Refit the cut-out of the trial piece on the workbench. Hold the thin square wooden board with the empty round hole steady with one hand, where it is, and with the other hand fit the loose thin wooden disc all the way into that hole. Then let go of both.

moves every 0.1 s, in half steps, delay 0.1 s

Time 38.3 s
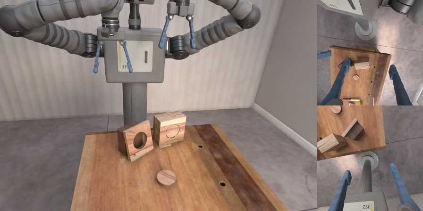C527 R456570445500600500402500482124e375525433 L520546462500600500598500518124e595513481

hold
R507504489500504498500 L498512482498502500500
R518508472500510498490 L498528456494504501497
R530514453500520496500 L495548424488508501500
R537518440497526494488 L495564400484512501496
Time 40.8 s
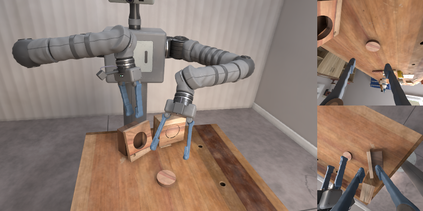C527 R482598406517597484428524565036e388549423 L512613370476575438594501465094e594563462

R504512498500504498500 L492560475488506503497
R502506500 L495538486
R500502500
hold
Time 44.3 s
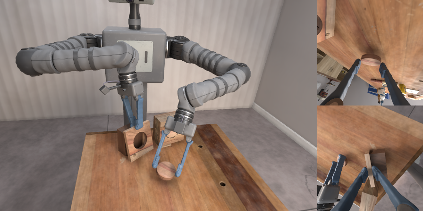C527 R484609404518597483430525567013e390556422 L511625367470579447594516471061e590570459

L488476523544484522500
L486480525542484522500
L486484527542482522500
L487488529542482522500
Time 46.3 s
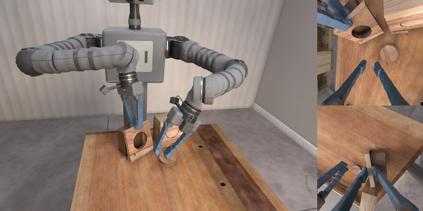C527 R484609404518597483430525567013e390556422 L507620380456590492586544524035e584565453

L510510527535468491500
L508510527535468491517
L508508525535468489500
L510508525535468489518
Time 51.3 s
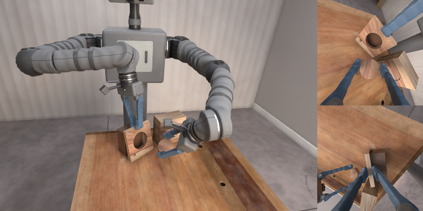C527 R484609404518597483430524567013e390556422 L509622394451570552523453585062e561565441

L484486495538470499500
L484488495538470497500
L484490495538468497500
L482492496538468497500
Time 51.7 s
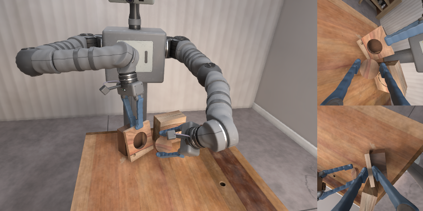C527 R484609404518597483430524567013e390556422 L507619393443560556509436576062e553567439

L482494496540468498500e433532492
L481494494538470499500e423538493
L479492494538468499500e439536495
L477492492536468499500e476528500
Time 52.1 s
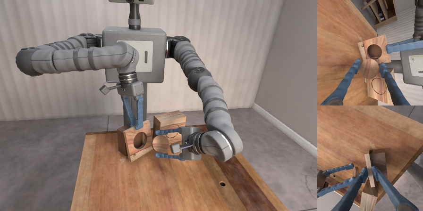C527 R484609404518597483430524567013e390556422 L504618392434548557495421561062e544572437

L477494492536468499500e500522504
L479496492538468499500e505524506
L481500494538470499500e513522507
L481502494538470499500e551516511
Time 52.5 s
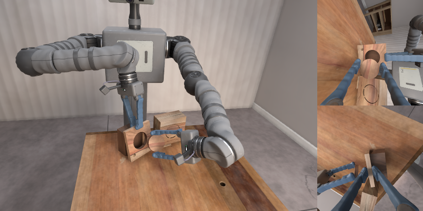C527 R484609404518597483430524567013e390556422 L500617391424538553485411542062e541576438

L480504496538470499500e582516519
L479502494538468499500e597522525
L477502494538466499500e591530532
L478504496538466499500e586538536
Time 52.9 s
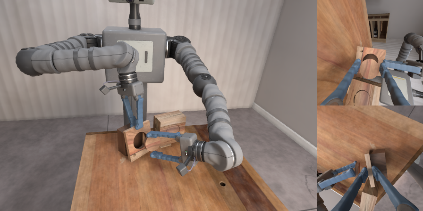C527 R484609404518597483430524567013e390556422 L497618391417528548480404520062e550579440

L480504498536468499500
L482508502534470497500
L484508503528474497500
L488508505524480498500
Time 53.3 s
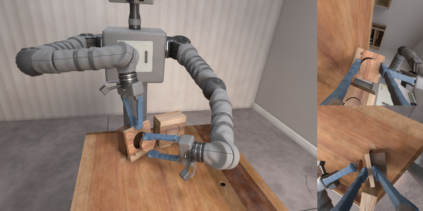C527 R484609404518597483430524567013e390556422 L494619391410520538477403497062e562584446

L492506505516486501500
hold
L498502502504496502500
L500502500502498500500
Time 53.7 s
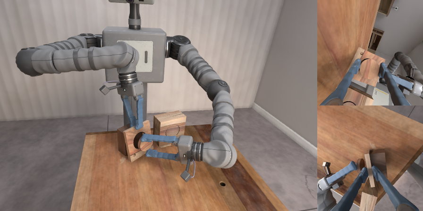C527 R484609404518597483430524567013e390556422 L493620392407517533477403487062e569588450

hold
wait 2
L495502507500500498500
L491504511500498498500
L487506515
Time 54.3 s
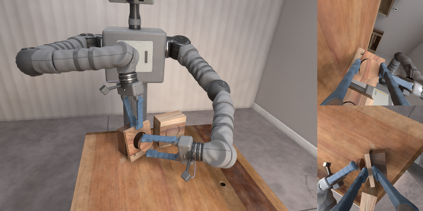C527 R484609404518597483430524567013e390556422 L492620392407517532477404486062e569588450

L487506515
L487504513
L487504511
L487504511
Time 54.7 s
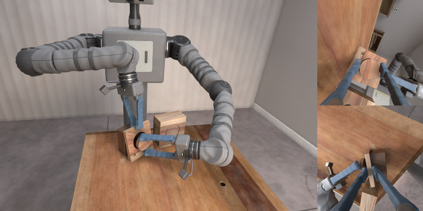C527 R484609404518597483430524567013e390556422 L490621394407518531477404486062e572590452

L489506511498500498500
L491504509491500491500
L493500509484500483500
L495498507480500480500
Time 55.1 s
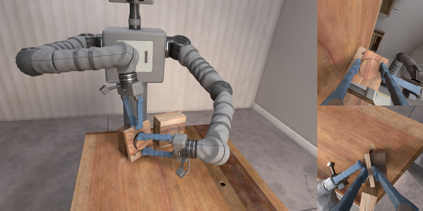C527 R484609404518597483430524567013e390556422 L488622396407519531476404487062e573590453

L495498507482498480500
L496500502487498487500
hold
L500500500
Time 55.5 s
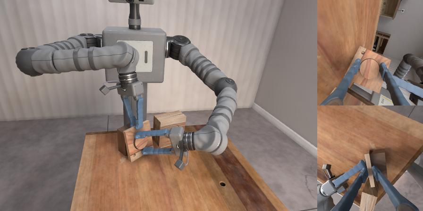C527 R484609404518597483430524567013e390556422 L488622397410532528465406496062e578587455

hold
hold
L500500500500500500513
hold
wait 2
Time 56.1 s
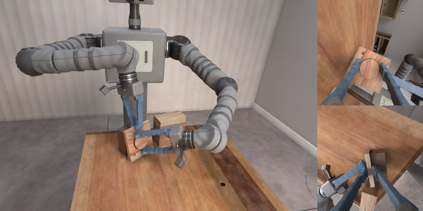C527 R484609404518597483430524567013e390556422 L487622397410533527465406497063e579586455

hold
hold
L502500498
L507498493
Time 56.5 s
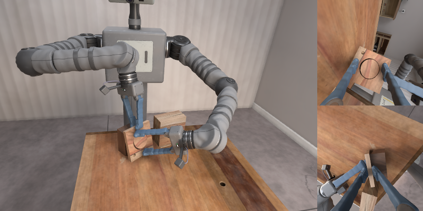C527 R484609404518597483430524567013e390556422 L487622397410533527465406497075e579586455

L511496487500500498475
L506500479
L497504472500500500460
L487510471500500500465
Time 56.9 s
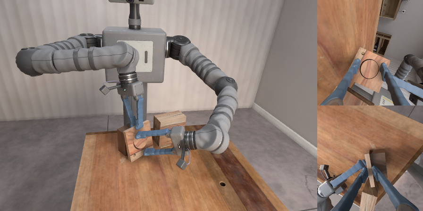C527 R484609404518597483430524567013e390556422 L489621395410534527464407497054e578586454

L482512476
L484512483
L489508489
hold
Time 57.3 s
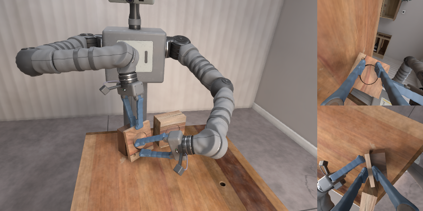C527 R484609404518597483430524567013e390556422 L486623391410534528464407497031e572586451

hold
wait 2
L496500504
L493500507
L491500511
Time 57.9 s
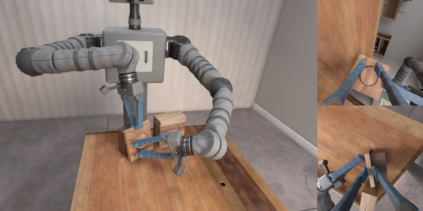C527 R484609404518597483430524567013e390556422 L486623390410534527464407497031e571586450

L489500511
L491500509
L493500507
hold
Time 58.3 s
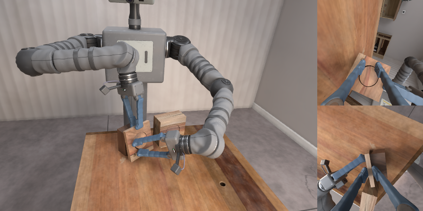C527 R484609404518597483430524567013e390556422 L484623392410534527464407497031e572587451

L498500502
hold
hold
R500500500500500500512 L507498493
L515494487
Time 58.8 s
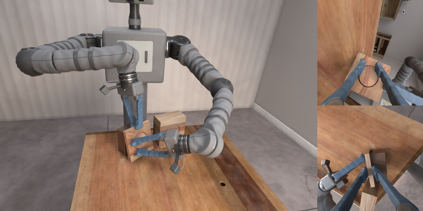C527 R484609404518597483430524567013e390556422 L484623393410534527464407497031e573587451

L526484478
L532476473500500500511
L538464471
R500498500 L541456470500500500524
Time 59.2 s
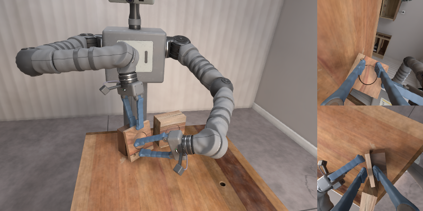C527 R484609404518597483430524567025e390556422 L487622390410534527464407497031e572585450

R498488502 L542448472
R496474504500500500509 L540448476500500500518
R491452509 L536450479
R487436511500500500523 L533454483500500500513
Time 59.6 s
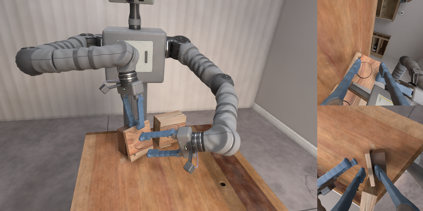C527 R484608404518597483430524567034e389556422 L493614385410534527464407497067e571580448

R485422513 L529456485
R485418513500500500530 L523462488
R485420513 L515474491
R487428513 L508486495
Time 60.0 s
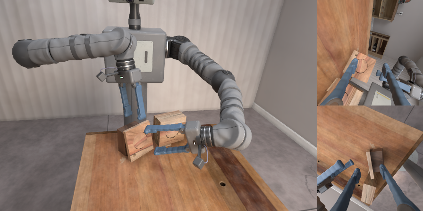C527 R482597406518597483430525567073e388549423 L498607383410534527464407497080e571576447

R491450509
hold
L500500500
hold
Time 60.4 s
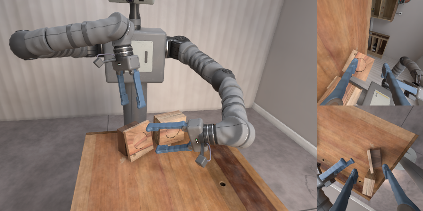C527 R480587407518597483430525567080e387543424 L499605382410534527464407497080e570574447

hold
R504524496500500500481 L495522514500500500482
R509550491500500500462 L489544529500500500465
R515574487e509552491 L484566544
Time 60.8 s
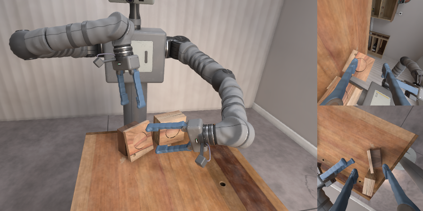C527 R480589407518597483430525567080e387543424 L499607383410534527464407497080e571575447

R517582486500500500460 L480574548500500500460
R515578487 L474570550500500500460
R513570489500500500460 L472560549500500500462
R511558491 L474542541
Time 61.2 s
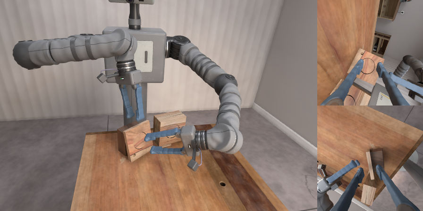C527 R483601405518597483430524567030e389550423 L495618390410534527464407497032e576582451

R509546493 L477528532
R506532495 L482514520
R504520496 L489508513
hold
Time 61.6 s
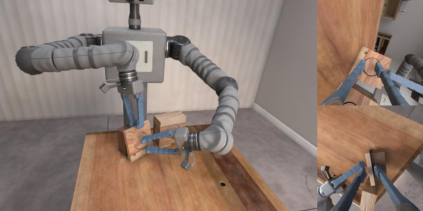C527 R484608404518597484430524567027e390555422 L492622395410534527464407497031e579586455

hold
R500502500
R500502500500500500473
hold
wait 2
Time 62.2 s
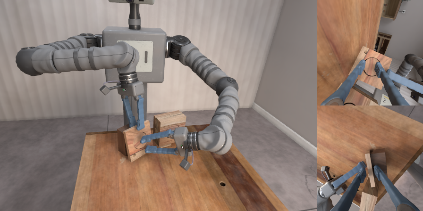C527 R484609404518597483430524567027e390556422 L492623396410534527464407497031e579586455

hold
hold
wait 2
L494502505
L491502507
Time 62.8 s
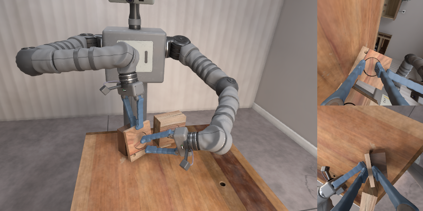C527 R484609404518597483430524567013e390556422 L492623396410534527464407497031e579586455

L489504511
L489504511
L491504509
L493504507
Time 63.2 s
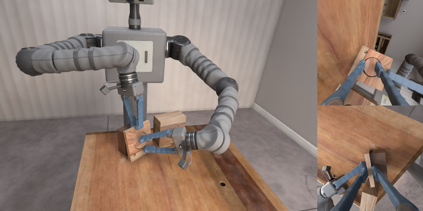C527 R484609404518597483430524567013e390556422 L490623397410534527464407497031e580587456

hold
hold
hold
hold
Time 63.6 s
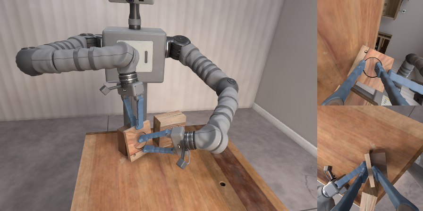C527 R484609404518597483430524567013e390556422 L489624398410534527464407497031e580587456

L498500502
hold
L498500502
L498500502
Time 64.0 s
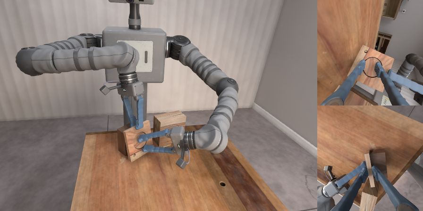C527 R484609404518597483430524567013e390556422 L489624398410534527464407497032e580588456

hold
hold
hold
R500500500500500498512 L505498493
L515494487
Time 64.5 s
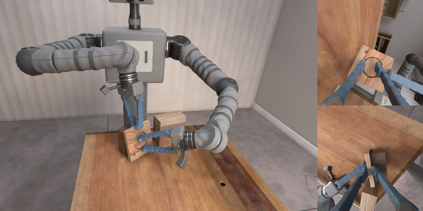C527 R484609404518597484430524567013e390556422 L489624398410534527464407497031e580588456

L526484478
L534476473500500500511
L539464470
R500498500 L541456470500500500523
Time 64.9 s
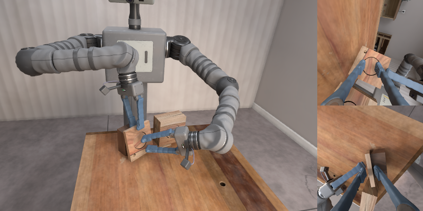C527 R484609404518597484430525567025e389556422 L493621395410534527464407497031e580586455

R498488502 L542448472
R496474504500500500509 L538448476500500500536
R491454507 L534448479
R489436511500500500523 L531452483500500500512
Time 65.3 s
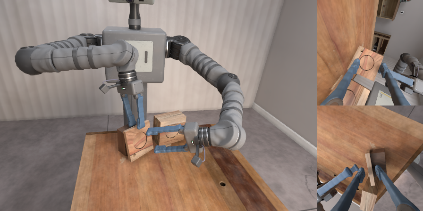C527 R484607404519597484430525567034e389555422 L499613391410534527464407497068e579581453

R485422513 L529456485
R485418515500500502530 L525464488
R485420513e493456507 L517474490
R487430511
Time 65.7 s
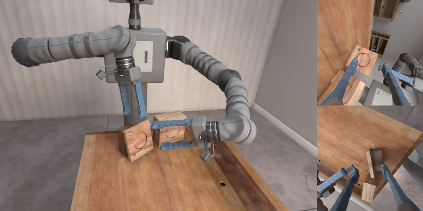C527 R482595406518597483430525567080e388548423 L504607389410534527464407497080e580577452

R491450507
R494474505
hold
hold
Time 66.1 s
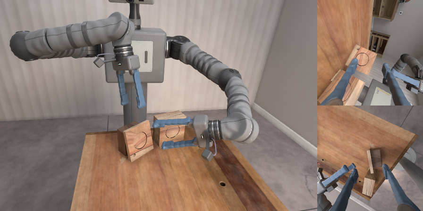C527 R480588407518597483430524567080e387543424 L504605388410534527464407497080e579576452

hold
hold
hold
hold
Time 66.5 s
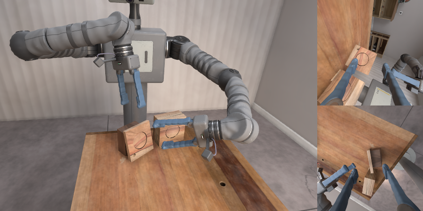C527 R480587407518597484430524567080e387543424 L504605388410534527464407497080e579576452

hold
hold
hold
hold
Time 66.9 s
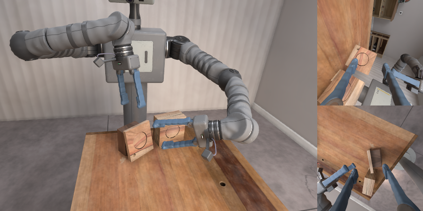C527 R480587407518597483430524567080e387543424 L504605388410534527464407497080e579576452

done
